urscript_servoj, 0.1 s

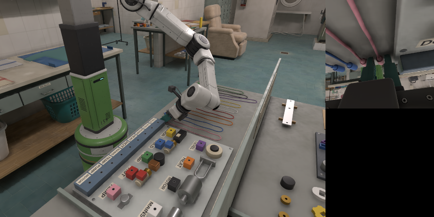R joints -29 57 110 78 -96 -91 -53, 592 -161 18, -68 1 -73, -1 -100 0, 19. Torso joints 567. Base. Camera 1000 -837 535, -45 73 -50, 85 52 -1
servoj([-0.5100, 0.9955, 1.9218, 1.3624, -1.6672, -1.5915, -0.9308])
rq_move(204)
set_torso([0.567])
set_base([0.000, 0.000, 0.0000])

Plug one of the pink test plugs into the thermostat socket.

servoj([-0.5100, 0.9956, 1.9221, 1.3624, -1.6661, -1.5910, -0.9312])
rq_move(255)
set_base([0.000, 0.000, -0.0004])
